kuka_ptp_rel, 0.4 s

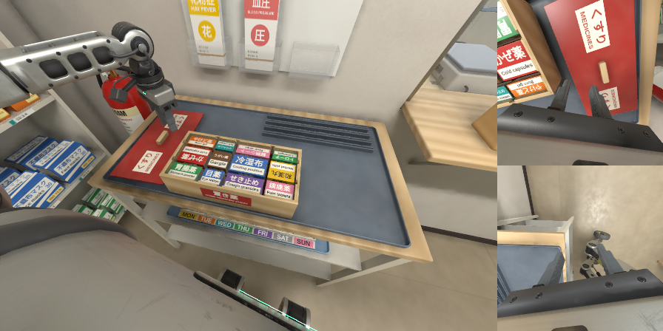R joints 111 91 -95 131 -80 102 -74, 288 -350 196, 0 -1 -100, -90 -43 0, 62. L joints 72 76 -73 99 -94 90 3, 410 417 106, 0 0 -100, 33 94 0, 36. Torso joints 384. Base. Head 23 52. Camera 109 30 450, 57 24 -79, 40 -92 0

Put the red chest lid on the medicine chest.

R: PTP_REL {A1 -0.07, A2 0.02, A3 -0.07, A4 -0.02, A5 -0.09, A6 -0.09, A7 -0.05}
L: PTP_REL {A1 1.31, A2 1.97, A3 -3.80, A4 -7.99, A5 0.94, A6 -3.09, A7 16.11}
L: GRIP(33.4)
